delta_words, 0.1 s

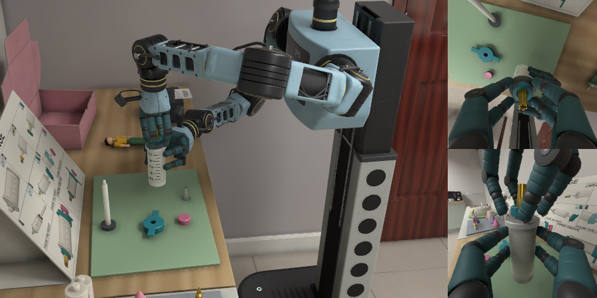R -146 728 1229, -42 0 -91, -91 -1 42, 36, tips 19 -26 130, 19 26 131, -19 26 131, -19 -26 131. L -149 671 1223, 0 100 0, -36 0 93, 27, tips 18 22 131, 19 -21 131, -19 -22 131, -19 22 131. Base. Camera 851, 1 50 87, 100 -2 0

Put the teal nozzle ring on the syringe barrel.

R right 0 close 15t500528489i500455473m500455473r500544475 L right 0 ccw 8 close 1t500500500i500500500m500500500r500500500 B500500500
